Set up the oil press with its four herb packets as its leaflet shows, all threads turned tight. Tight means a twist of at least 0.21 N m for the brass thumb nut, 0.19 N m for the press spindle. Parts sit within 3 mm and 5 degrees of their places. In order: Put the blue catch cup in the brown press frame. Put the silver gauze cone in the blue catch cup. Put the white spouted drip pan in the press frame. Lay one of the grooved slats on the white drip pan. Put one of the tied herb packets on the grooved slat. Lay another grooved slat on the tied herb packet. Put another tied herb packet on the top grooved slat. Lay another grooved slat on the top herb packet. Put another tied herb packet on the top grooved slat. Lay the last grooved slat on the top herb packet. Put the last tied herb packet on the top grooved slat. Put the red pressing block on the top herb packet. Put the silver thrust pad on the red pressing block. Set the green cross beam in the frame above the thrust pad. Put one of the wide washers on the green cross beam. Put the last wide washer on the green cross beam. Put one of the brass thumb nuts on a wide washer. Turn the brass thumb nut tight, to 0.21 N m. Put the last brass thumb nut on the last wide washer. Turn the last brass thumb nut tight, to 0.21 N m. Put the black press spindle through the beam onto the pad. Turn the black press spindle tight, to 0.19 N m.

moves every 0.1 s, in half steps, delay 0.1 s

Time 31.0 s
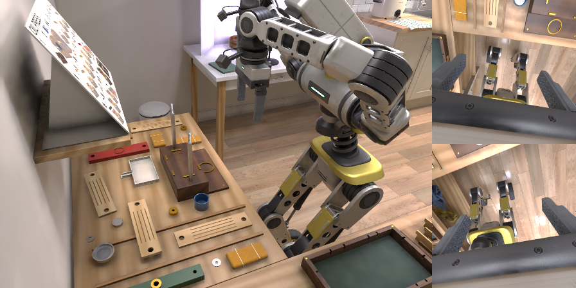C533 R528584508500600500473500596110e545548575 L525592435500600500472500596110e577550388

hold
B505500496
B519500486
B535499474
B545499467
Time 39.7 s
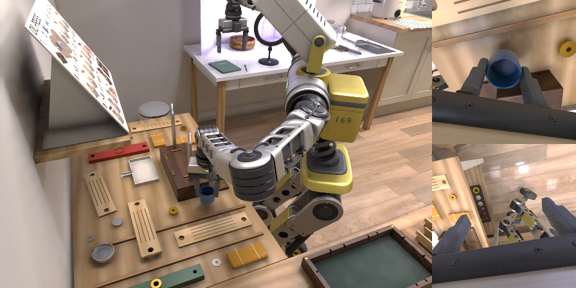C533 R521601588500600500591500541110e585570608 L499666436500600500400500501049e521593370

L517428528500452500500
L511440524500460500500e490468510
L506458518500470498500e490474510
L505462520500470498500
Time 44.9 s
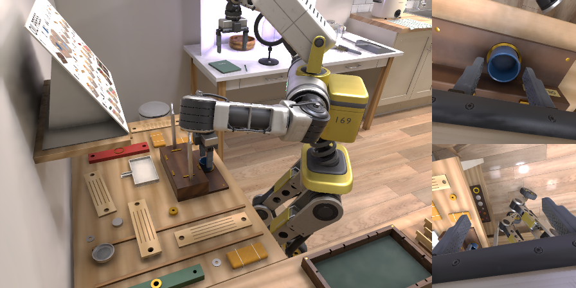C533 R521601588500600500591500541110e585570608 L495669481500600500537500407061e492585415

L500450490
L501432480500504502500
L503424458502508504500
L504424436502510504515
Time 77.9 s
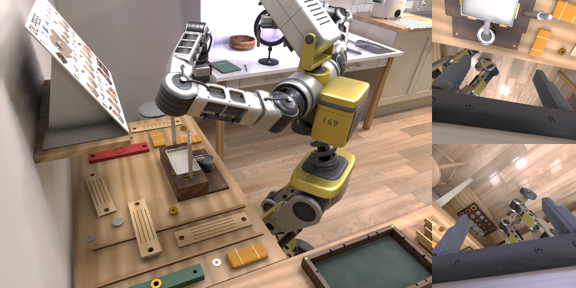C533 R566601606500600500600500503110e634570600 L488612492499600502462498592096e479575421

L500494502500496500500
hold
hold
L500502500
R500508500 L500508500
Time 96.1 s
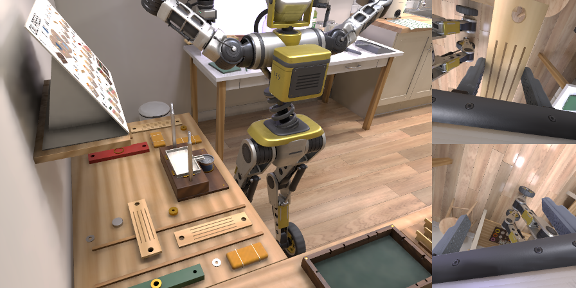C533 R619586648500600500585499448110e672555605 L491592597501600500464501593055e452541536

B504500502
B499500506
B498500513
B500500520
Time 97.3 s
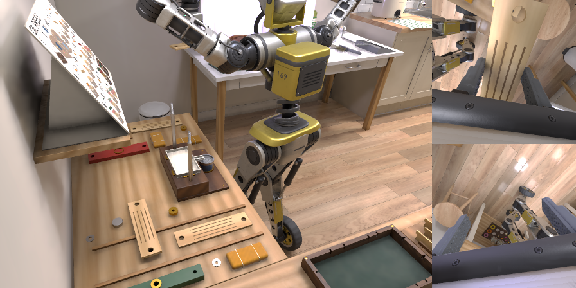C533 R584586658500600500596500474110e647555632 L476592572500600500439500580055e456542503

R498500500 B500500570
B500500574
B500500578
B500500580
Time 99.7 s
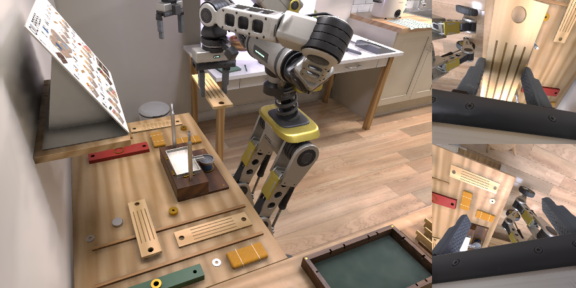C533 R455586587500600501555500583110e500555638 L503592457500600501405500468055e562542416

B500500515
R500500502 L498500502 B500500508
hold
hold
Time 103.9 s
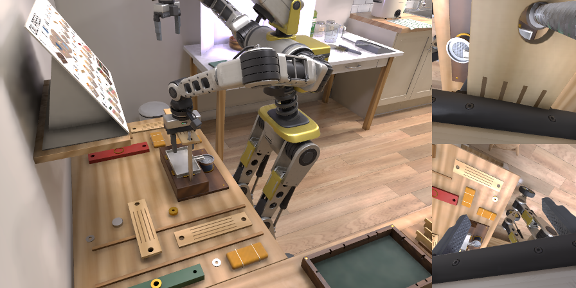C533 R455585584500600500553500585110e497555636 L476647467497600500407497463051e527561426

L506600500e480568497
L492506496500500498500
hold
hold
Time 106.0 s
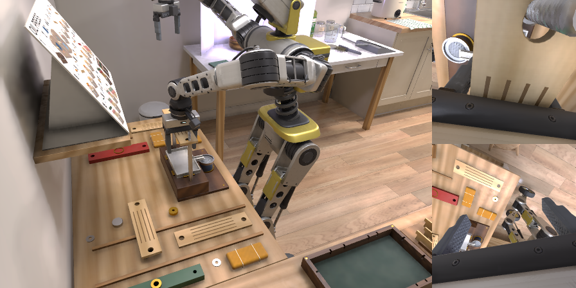C533 R454586584500600500553500585110e497555636 L475647466497600499407497463074e527561426

L504460500
L502458500502500498500
L502456502
L504458502500500496500
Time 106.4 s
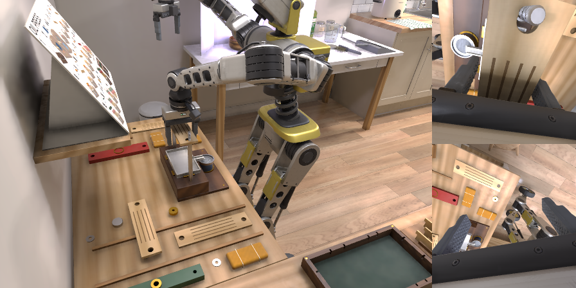C533 R454586584500600500553500585110e497555636 L476637466499600500407499463074e530557425

L502462502
L500468500
L500472500
L500474500
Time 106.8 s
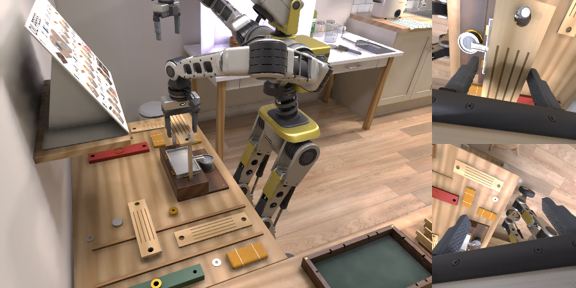C533 R454586584500600500553500585110e497555636 L476631467500600500407500464074e531555425

L500484500
hold
hold
L498500498
L496498498500500500472
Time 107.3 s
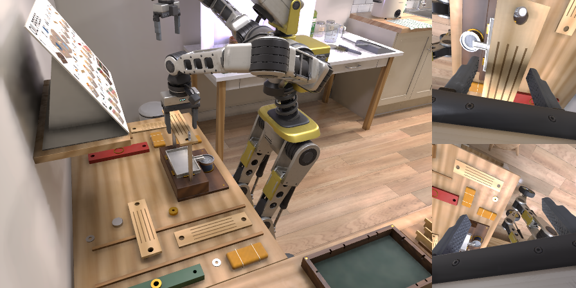C533 R454586584500600500553500585110e497555636 L476628467500600500407500463074e532554425

hold
hold
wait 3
L502496500
L502492500
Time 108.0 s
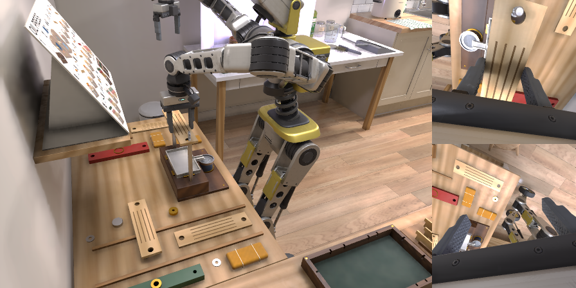C533 R454586584500600500553500585110e497555636 L476627466500600500407500463055e532553425

L506490498
L508492496
L506496496
L502498498
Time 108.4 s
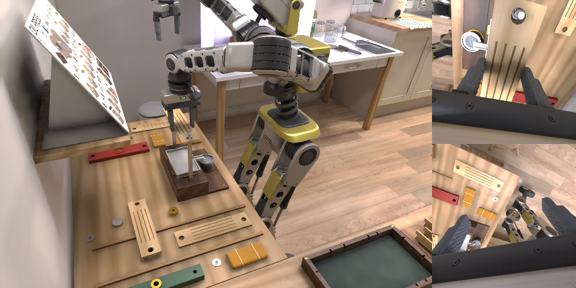C533 R454586584500600500553500585110e497555636 L477626466500600500407500463055e534553424

hold
hold
L500508502
L500516502
L500522500e496502502
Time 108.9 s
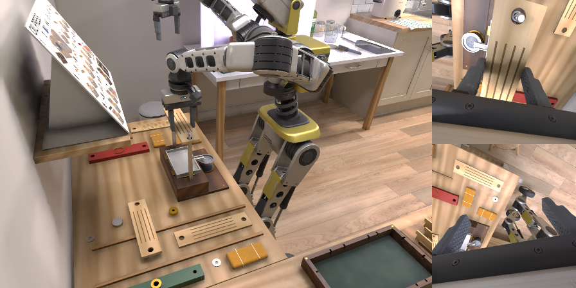C533 R454586584500600500553500585110e497555636 L477627466500600500407500463055e533553424

L500526500
L500540500
L500558500
L500570500
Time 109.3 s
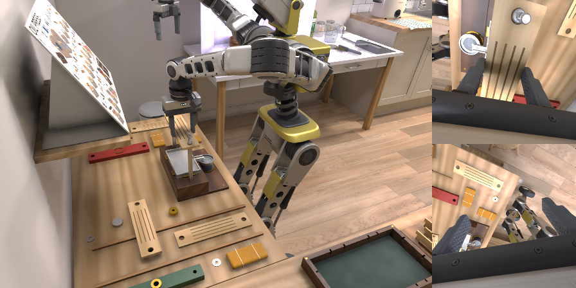C533 R454586584500600500553500585110e497555636 L477632466500600500407500463055e532555424

L500572500
L500570500
L500568500
L500566500e482530506
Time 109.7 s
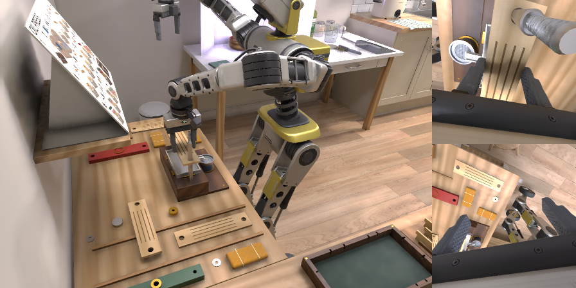C533 R454586584500600500553500585110e497555636 L477650466500600500407500464055e527564425

L500558500e484522508
L500540500
L500522500
L500508500
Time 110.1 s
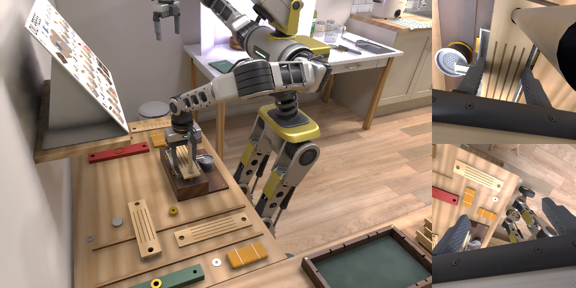C533 R454586584500600500553500585110e497555636 L477660466500600500407500464055e525568426

L500502500
hold
hold
L500500500500500500512
hold
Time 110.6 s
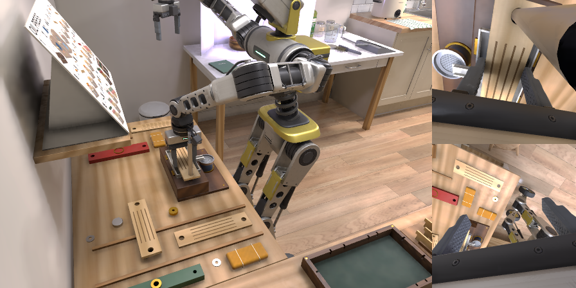C533 R454586584500600500553500585110e497555636 L477661466500600500407500463056e524568426

hold
hold
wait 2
L500486500
L500474500
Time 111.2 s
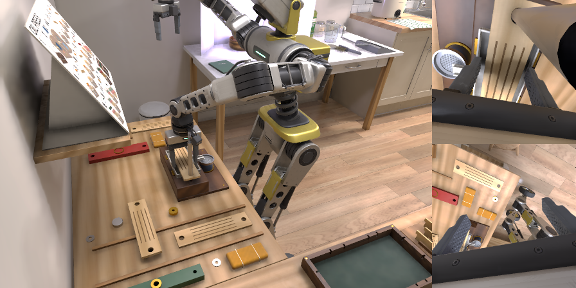C533 R454586584500600500553500585110e497555636 L477660466500600500407500463067e524568426

L500466500500502500500
L502460506500506500500
L511450522500516500500
L521442535500528500503
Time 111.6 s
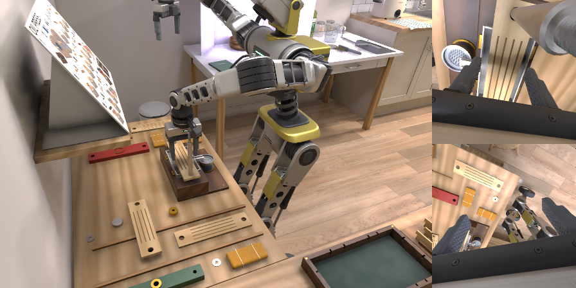C533 R454586584500600500553500585110e497555636 L478651468500600500405500469067e527563425

L527456545500536500500
L527476547500538500500
L521490541500532500500
L517496536500526500500
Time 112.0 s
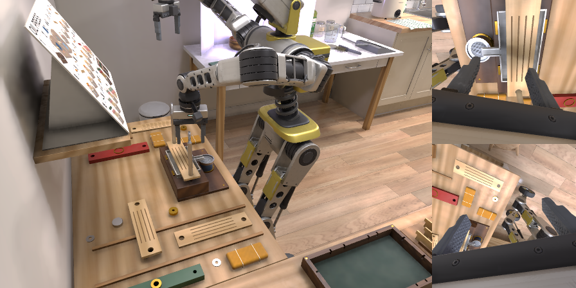C533 R454586584500600500553500585110e497555636 L483645477500600500400500494070e526560427

L519500548500534500500
L522502565500546500500e471494537
L516504576500552498500
L506504576500550500500
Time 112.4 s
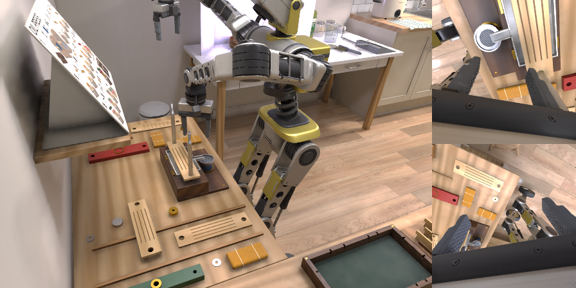C533 R454586584500600500553500585110e497555636 L487645490500600500403500526070e521559434

L498506558500536500500
L491504540500522500500
L487508542502524500500
L479514553502534500500
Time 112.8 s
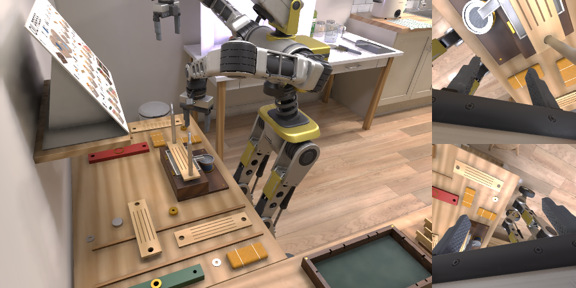C533 R454586584500600500553500585110e497555636 L486646501500600500412500547070e515561442

L468526565500546500500
L460532569500554500500
L466530557500548500500
L473524539500536502500
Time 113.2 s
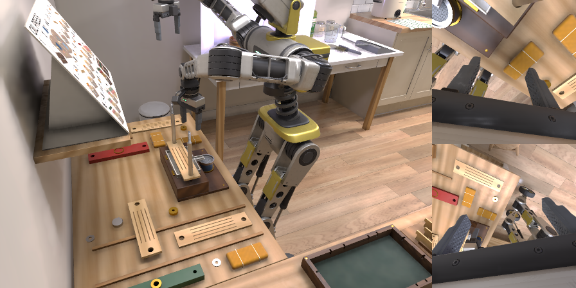C533 R454586584500600500553500585110e497555636 L478652515501600500434500575070e507569455

L477522529500528502500
L477524529500528500500
L471538535500536500500
L467550539500540500500
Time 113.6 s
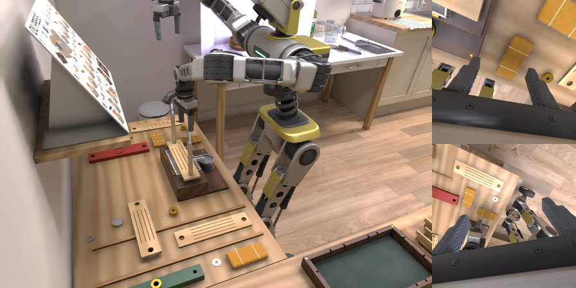C533 R454586584500600500553500585110e497555636 L473658522500600500454500589070e504576463

L475550531500530500500
L486538516500516502500
L494522504502506502500
hold
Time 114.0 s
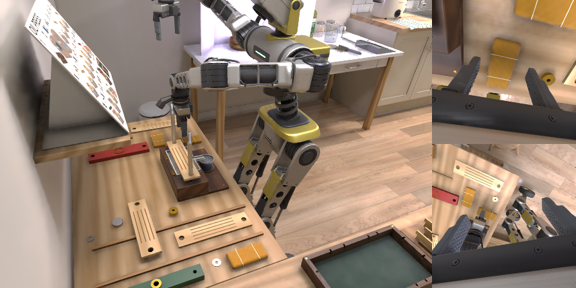C533 R454586584500600500553500585110e497555636 L469667526500600500467500595070e503583469

L500500500
hold
hold
hold
L500518500
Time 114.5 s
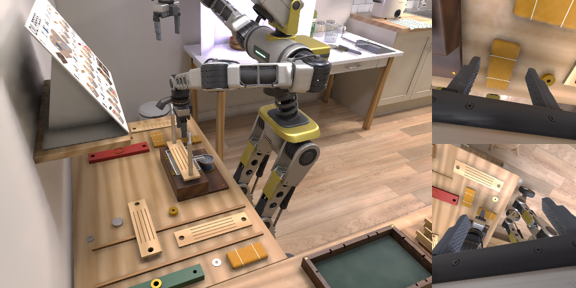C533 R454586584500600500553500585110e497555636 L469667526500600500467500595070e503583468

L498538500e498514514
L498550500e498528516
L498550500e500532512
L500542500
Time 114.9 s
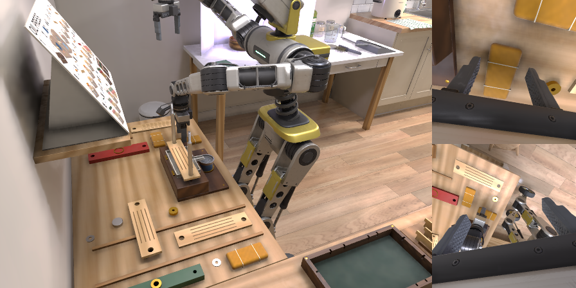C533 R454586584500600500553500585110e497555636 L469676526500600500467500594070e503588471

L500528500
L500514500
hold
hold
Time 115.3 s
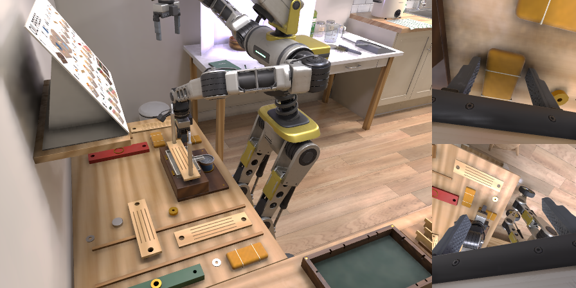C533 R454586584500600500553500585110e497555636 L469680526500600500467500595070e503591472

L500500500498500500478
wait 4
L500500500500500500496
hold
hold
L500480498
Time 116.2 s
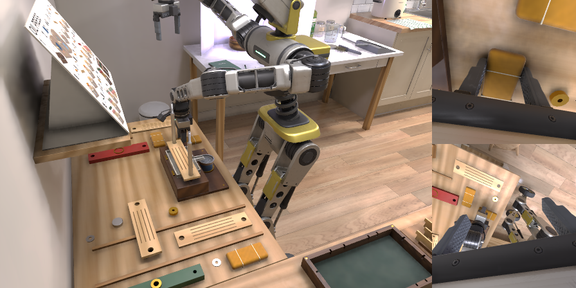C533 R454586584500600500553500585110e497555636 L469680526500600500467500594052e503591472

L504460494502496500500
L514436486502484500500
L523424477500474500500
L527432473500470500500
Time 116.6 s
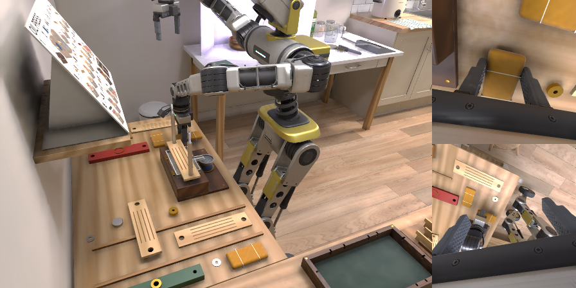C533 R454586584500600500553500585110e497555636 L471670524499600500460499592052e503581466

L529450475500470498500
L523466479500474498500
L521472477500476500500
L527466463500466500500
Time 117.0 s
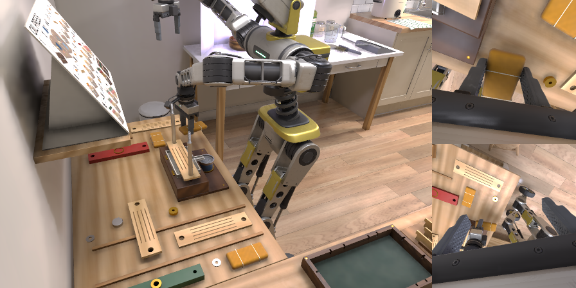C533 R454586584500600500553500585110e497555636 L476660519500600500442500581052e505574458

L535456445500454500500
L538454433500448498500
L536462429500450498500e538454437
L524474441500462498500
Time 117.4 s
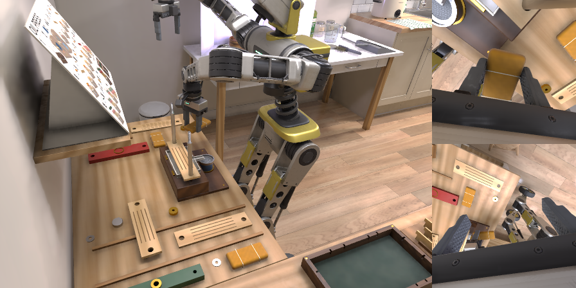C533 R454586584500600500553500585110e497555636 L483652509499600500421499561052e510566448

L515484458500472500500
L511488460498474500500
L511488450500470498500
L504486428500456498500
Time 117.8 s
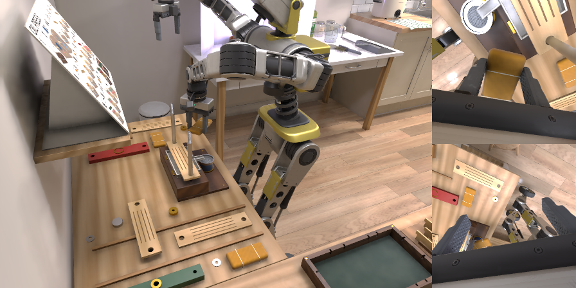C533 R454586584500600500553500585110e497555637 L487647498499600500408499540052e516561439

L496486414500444500500
L484492420500446500500
L476498437500454500500
L477502455498466500500
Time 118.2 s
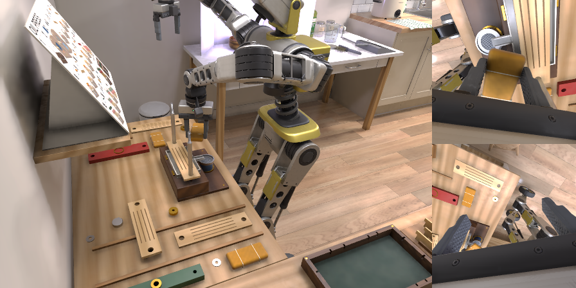C533 R454586584500600500553500585110e497555637 L486645480500600501400500500052e526560427

L479504467498474500500e506498496
L473512463500468500500e504502496
L465520453500462500500
L471528461500470500500
